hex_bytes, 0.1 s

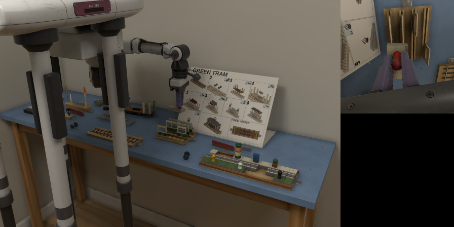R 33 505 1416, -1 100 0, -37 0 -93, 14. Base. Camera 655, -1 36 93, 100 2 0

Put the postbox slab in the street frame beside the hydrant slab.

9338C48008007FA7EEFF3800800800
